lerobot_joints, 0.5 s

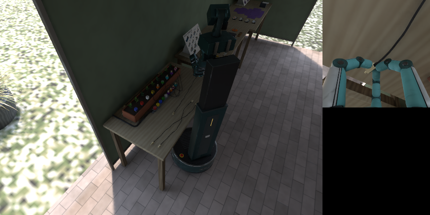R joints 15 28 65 -38 -108 -64, 482 -183 860, 7 -8 -99, 73 69 0, 8, tips 0 -19 137, 7 4 134, -9 5 135. Torso joints 762. Base. Camera -1005 710 2154, 65 -20 -73, -31 -95 -1
{"j1.pos": 14.9, "j2.pos": 27.8, "j3.pos": 65.1, "j4.pos": -38.4, "j5.pos": -108.1, "j6.pos": -63.5, "grip.pos": 5, "thumb_x.pos": 0.0, "thumb_y.pos": -18.9, "thumb_z.pos": 137.2, "index_x.pos": 6.9, "index_y.pos": 4.0, "index_z.pos": 134.4, "middle_x.pos": -8.8, "middle_y.pos": 5.1, "middle_z.pos": 135.0, "t1.pos": 762.4, "forward.pos": 0.0, "left.pos": 0.0, "turn_left.pos": 0.0}

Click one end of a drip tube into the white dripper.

{"j1.pos": 14.9, "j2.pos": 27.8, "j3.pos": 65.1, "j4.pos": -38.4, "j5.pos": -108.1, "j6.pos": -63.5, "grip.pos": 5, "thumb_x.pos": 0.0, "thumb_y.pos": 7.0, "thumb_z.pos": 119.2, "index_x.pos": -12.7, "index_y.pos": -7.1, "index_z.pos": 112.9, "middle_x.pos": 11.9, "middle_y.pos": -7.0, "middle_z.pos": 112.5, "t1.pos": 762.4, "forward.pos": -0.1, "left.pos": 0.0, "turn_left.pos": 0.0}
